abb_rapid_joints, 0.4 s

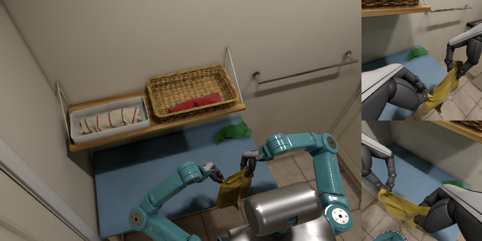R joints 102 28 -58 121 96 -99 96, 359 -27 326, -43 31 -85, 90 15 -41, 0, tips 16 43 122, 23 55 126, 6 53 125. L joints 78 41 -33 130 96 -96 87, 359 85 325, -43 -53 -73, -90 25 35, 0, tips 16 -48 122, 22 -55 126, 6 -51 124. Torso joints 250. Base. Camera -85 346 1386, 60 -14 -79, -27 -96 -3
T_ROB_R: MoveAbsJ [102.3,28.1,-57.6,121.2,96.2,-98.6,96.2], vmax, fine, tool0;
T_ROB_R: g_MoveTo 0.0;
T_ROB_R: Set_thumb [16.2,43.1,122.3];
T_ROB_R: Set_index [22.5,54.6,125.9];
T_ROB_R: Set_middle [6.3,53.1,124.5];
T_ROB_L: MoveAbsJ [78.5,41.1,-33.3,130.4,96.4,-95.7,87.0], vmax, fine, tool0;
T_ROB_L: g_MoveTo 0.0;
T_ROB_L: Set_thumb [16.4,-47.6,121.6];
T_ROB_L: Set_index [22.3,-55.3,125.7];
T_ROB_L: Set_middle [5.7,-51.1,123.7];
Set_torso [250.2];
Set_base [0.0,0.0,0.0];

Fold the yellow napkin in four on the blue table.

T_ROB_R: MoveAbsJ [97.8,28.8,-59.0,124.0,96.5,-96.7,96.9], vmax, fine, tool0;
T_ROB_R: Set_thumb [20.4,74.6,104.4];
T_ROB_R: Set_index [18.5,28.5,111.9];
T_ROB_R: Set_middle [5.3,41.9,118.4];
T_ROB_L: MoveAbsJ [72.5,42.8,-33.5,132.4,97.8,-93.9,84.3], vmax, fine, tool0;
T_ROB_L: Set_thumb [19.7,-75.5,104.9];
T_ROB_L: Set_index [18.7,-29.6,112.4];
T_ROB_L: Set_middle [5.2,-42.0,118.3];
Set_base [-0.1,0.0,0.0];
